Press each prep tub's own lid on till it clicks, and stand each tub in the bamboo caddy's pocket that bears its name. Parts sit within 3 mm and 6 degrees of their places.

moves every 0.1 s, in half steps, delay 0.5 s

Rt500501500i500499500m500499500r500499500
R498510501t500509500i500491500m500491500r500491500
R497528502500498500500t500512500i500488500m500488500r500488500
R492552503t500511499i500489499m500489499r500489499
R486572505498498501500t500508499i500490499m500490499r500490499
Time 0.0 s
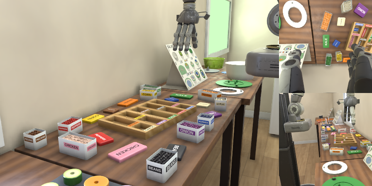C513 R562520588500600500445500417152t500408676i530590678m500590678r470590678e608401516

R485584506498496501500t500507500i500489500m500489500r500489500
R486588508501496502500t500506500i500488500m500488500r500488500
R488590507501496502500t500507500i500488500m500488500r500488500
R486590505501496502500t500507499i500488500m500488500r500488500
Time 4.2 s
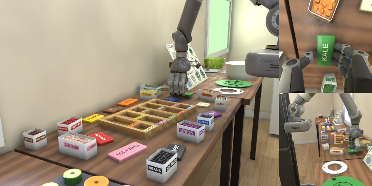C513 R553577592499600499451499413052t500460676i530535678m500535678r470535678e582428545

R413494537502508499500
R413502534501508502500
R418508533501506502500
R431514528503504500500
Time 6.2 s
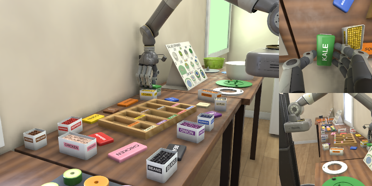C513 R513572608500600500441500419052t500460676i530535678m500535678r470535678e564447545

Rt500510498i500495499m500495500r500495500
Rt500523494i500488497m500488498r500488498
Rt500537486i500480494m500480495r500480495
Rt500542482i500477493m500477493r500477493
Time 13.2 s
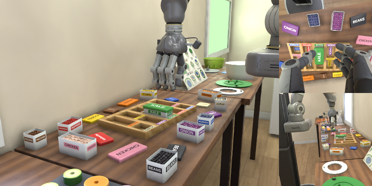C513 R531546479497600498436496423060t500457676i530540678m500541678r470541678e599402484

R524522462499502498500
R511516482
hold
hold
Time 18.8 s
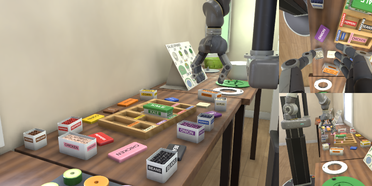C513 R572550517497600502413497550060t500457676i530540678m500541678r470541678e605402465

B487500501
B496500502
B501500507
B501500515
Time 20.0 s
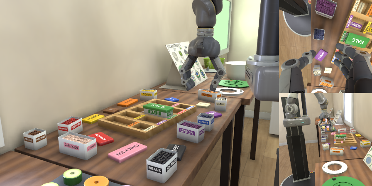C513 R554550489497600502408497540060t500457676i530540678m500541678r470541678e593402442

B500500574
B500500577
R500500497 B500500579
B500500580
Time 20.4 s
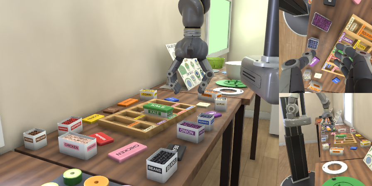C513 R540550477497600501403497523060t500457676i530540678m500541678r470541678e587402437

B500500580
B500500579
B500500578
B500500575
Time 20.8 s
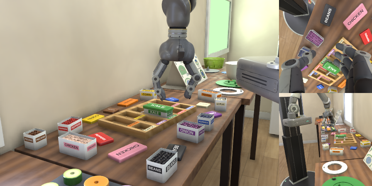C513 R525550457497600500400497499060t500457676i530540678m500541678r470541678e580402429

B500500571
B500500567
B500500562
B500500556
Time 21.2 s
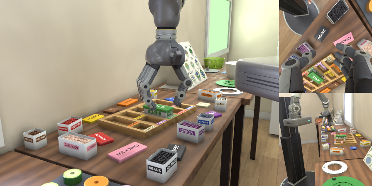C513 R515550433497600499403497475060t500457676i530540678m500541678r470541678e575402420

R500500503 B500500550
B500500543
B500500535
B500500527
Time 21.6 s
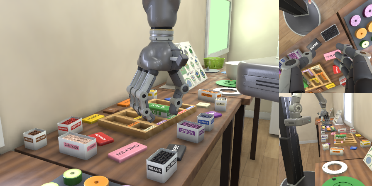C513 R512550411497600499411497455060t500457676i530540678m500541678r470541678e573402411

B500500519
B500500510
R500500503
hold
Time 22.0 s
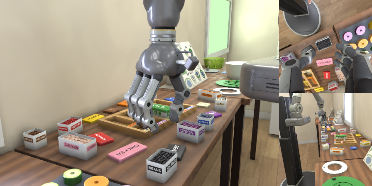C513 R512550397497600498418497443060t500457676i530540678m500541678r470541678e573402405

hold
hold
R504502522
R507504547
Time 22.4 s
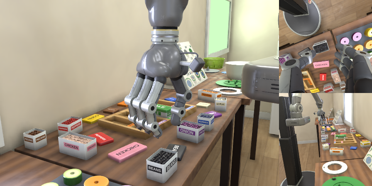C513 R512550394497600498420497440060t500457676i530540678m500541678r470541678e573402404

R510504572500502500500
R515506588
R515508598500502500500
R516508603
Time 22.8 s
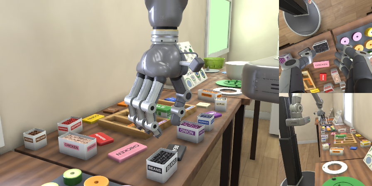C513 R512550396497600498420497440060t500457676i530540678m500541678r470541678e573402405

R516508603502502499500
R516508600
R516510600502502499500
R515508601
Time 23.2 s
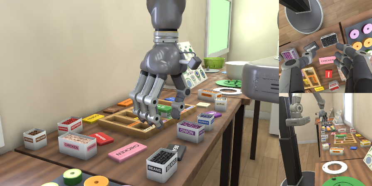C513 R514551411497600498419496441060t500457676i530540678m500541678r470541678e573401409

R515508601500502500500
R516508603500504500500
R517508604e480512534
R516508603503502500500e479514535
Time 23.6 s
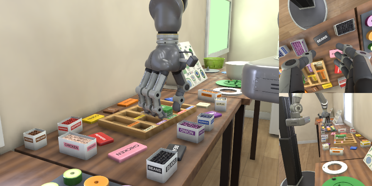C513 R518554437498600498419497442060t500457676i530540678m500541678r470541678e571402419

R515510598
R516510600502502499500
R516508603
R515508601502502499500
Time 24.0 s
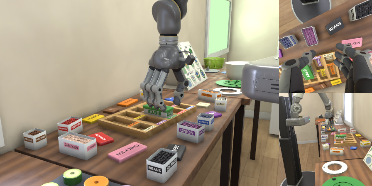C513 R522555460498600497417497444060t500457676i530540678m500541678r470541678e567404428

R516510600
R516510600501502502500
R516508603501504502500
R515508601
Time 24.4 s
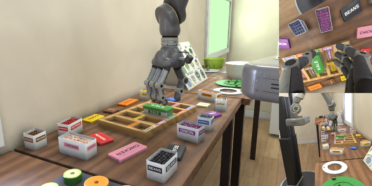C513 R525557482498600498417497444060t500457676i530540678m500541678r470541678e563408439

R515510598502502499500e488534551
R516510600e488536551
R516510600e493538555
R517510601501502502500e497540557
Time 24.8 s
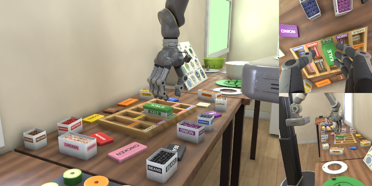C513 R528559502498600498416497446060t500457676i530540678m500541678r470541678e561412449

R517512601e500544557
R515512601503502500500e501548556
R513512599
R513512599502502499500
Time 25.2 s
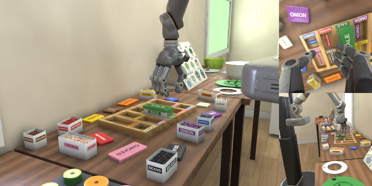C513 R532562527499600498415498447060t500457676i530540678m500541678r470541678e559422464

R515512598
R514514594501504502500
R514514577
R512514553
